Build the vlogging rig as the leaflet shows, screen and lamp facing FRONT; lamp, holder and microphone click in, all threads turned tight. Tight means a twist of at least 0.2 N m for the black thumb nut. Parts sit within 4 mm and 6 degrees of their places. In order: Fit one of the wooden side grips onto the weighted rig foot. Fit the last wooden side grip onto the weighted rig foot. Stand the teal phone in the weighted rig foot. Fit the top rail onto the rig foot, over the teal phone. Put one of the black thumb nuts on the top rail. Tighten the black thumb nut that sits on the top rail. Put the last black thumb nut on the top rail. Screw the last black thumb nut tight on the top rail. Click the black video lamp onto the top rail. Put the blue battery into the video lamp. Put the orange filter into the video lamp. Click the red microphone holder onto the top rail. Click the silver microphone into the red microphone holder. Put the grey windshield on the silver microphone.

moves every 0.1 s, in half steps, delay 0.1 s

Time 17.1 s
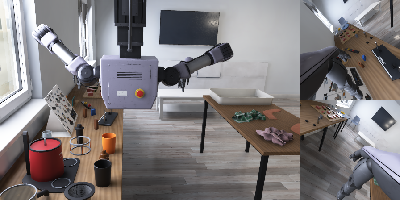C516 R564613716500600500494500600096t515488623i526605624m505606625r484606622l460602603e607537624 L381613712500600500506500400096t515512623i526395624m505394625r484394622l460398603e354521622

hold
R500496500 L500496500
R500484500e500484500 L500484500e500484500
R500468500e500468500 L500468500e500468500
R500454500e500456500 L500454500e501456498
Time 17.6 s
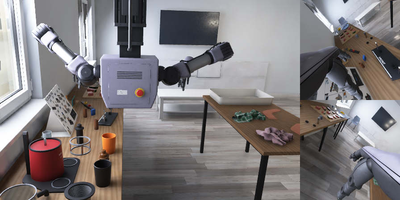C516 R564609716500600500494500600096t515488623i526605624m505606625r484606622l460602603e607534624 L381609712500600500506500400096t515512623i526395624m505394625r484394622l460398603e355517622

R500446500e497450496 L500446500e505450496
R500452500e498454499 L500452500e503454499
R500458500e500458500 L500458500e500458500
R500460500e500458500 L500460500e499458502
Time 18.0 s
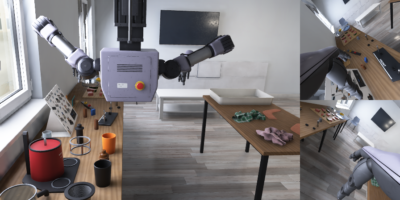C516 R564599715500600500494500600096t515488623i526605624m505606625r484606622l460602603e607524623 L381599712500600500506500400096t515512623i526395624m505394625r484394622l460398603e355508622

R500456500e500456500 L500456500e500456500
R500458500e500458500 L500458500e500458500
R500458500e500458500 L500458500e500458500
R500460500e500458500 L500460500e500458500
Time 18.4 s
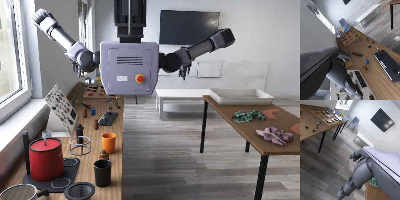C516 R564590715500600500494500600096t515488623i526605624m505606625r484606622l460602603e607515623 L381590712500600500506500400096t515512623i526395624m505394625r484394622l460398603e355499622

R500464500e502462501 L500464500e498462503
R500476500e503472504 L500478500e495472504
hold
hold
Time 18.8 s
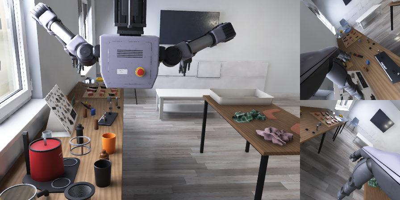C516 R564585716500600500494500600096t515488623i526605624m505606625r484606622l460602603e607510624 L381585712500600500506500400096t515512623i526395624m505394625r484394622l460398603e355493622

hold
L500496500
hold
R500500500 E496500
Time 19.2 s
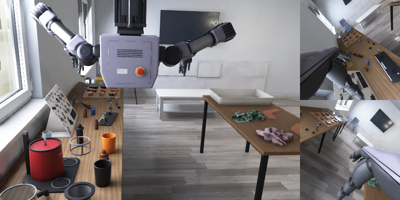C516 R564585716500600500494500600096t515488623i526605624m505606625r484606622l460602603e607510624 L381585712500600500506500400096t515512623i526395624m505394625r484394622l460398603e354493622

E479501
E451502
E418504
E386506
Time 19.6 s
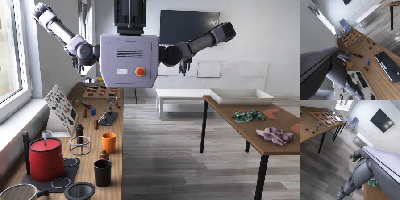C516 R564585716500600500494500600096t515488623i526605624m505606625r484606622l460602603e607510624 L381585712500600500506500400096t515512623i526395624m505394625r484394622l460398603e354493622

E362507
E348508
E343508
E349507
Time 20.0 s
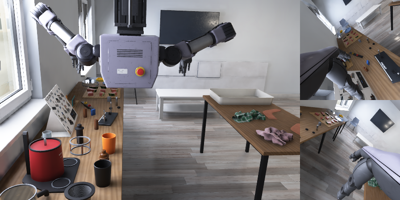C516 R564585716500600500494500600096t515488623i526605624m505606625r484606622l460602603e607510624 L381585712500600500506500400096t515512623i526395624m505394625r484394622l460398603e354493622

E366506
E392505
E426504
hold
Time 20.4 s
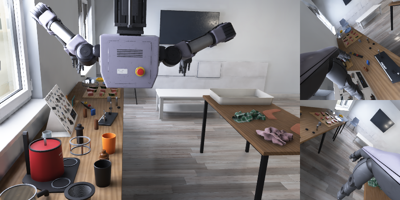C516 R564585716500600500494500600096t515488623i526605624m505606625r484606622l460602603e607510624 L381585712500600500506500400096t515512623i526395624m505394625r484394622l460398603e354493622

hold
hold
hold
hold
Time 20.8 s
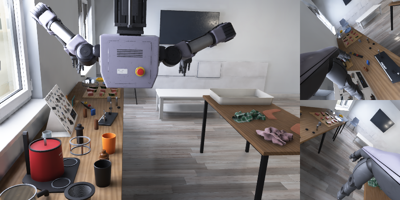C516 R564585716500600500494500600096t515488623i526605624m505606625r484606622l460602603e607510624 L381585712500600500506500400096t515512623i526395624m505394625r484394622l460398603e354493622

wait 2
B500499501
B500498506
B501495514
B501492523
B502488531
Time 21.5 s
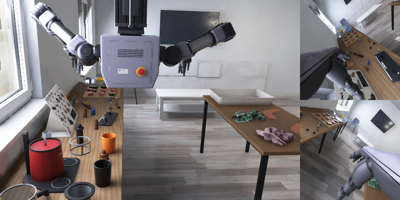C516 R562585718500600500491500600096t515488623i526605624m505606625r484606622l460602603e608510629 L379585709500600500509500400096t515512623i526395624m505394625r484394622l460398603e355493618

B502486538
B503483546
B504480553
B504478560
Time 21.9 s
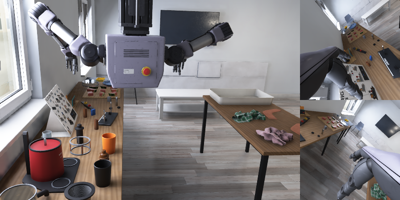C516 R554585727500600500481500598096t515488623i526605624m505606625r484606622l460602603e608509642 L373585701500600500519500402096t515512623i526395624m505394625r484394622l460398603e357493609

B504476564
B505474571
B506473574
B506471579
